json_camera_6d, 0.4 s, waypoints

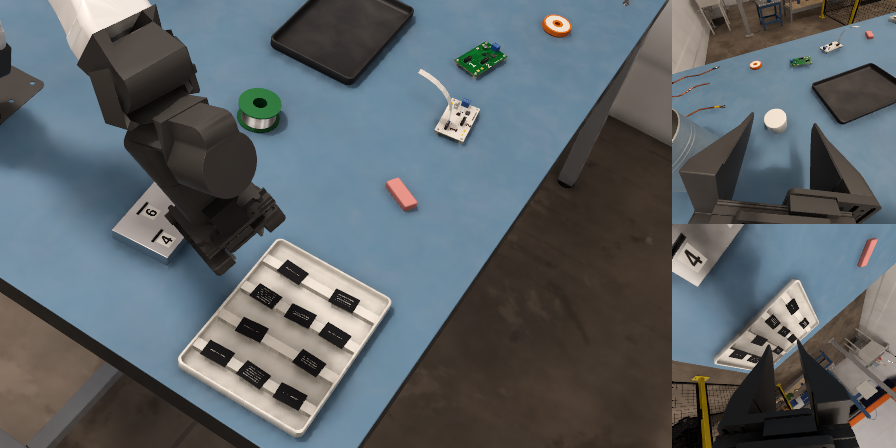R -97 15 1053, 44 61 65, 75 -65 11, 33. L 67 -500 1490, 54 84 -1, -82 52 -21, 75. Camera 919, 15 -63 -76
{"right": {"position": [-0.097, 0.015, 1.053], "rotation": [-0.493, -0.443, 0.748, 0.748, -0.655, 0.105], "gripper": 0.033}, "left": {"position": [0.067, -0.500, 1.490], "rotation": [0.177, -0.122, -0.977, -0.824, 0.524, -0.214], "gripper": 0.075}}

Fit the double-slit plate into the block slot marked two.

{"right": {"position": [-0.068, 0.037, 1.059], "rotation": [-0.729, -0.122, 0.673, 0.552, -0.687, 0.473], "gripper": 0.033}, "left": {"position": [0.067, -0.500, 1.490], "rotation": [0.177, -0.122, -0.977, -0.824, 0.524, -0.214], "gripper": 0.075}}
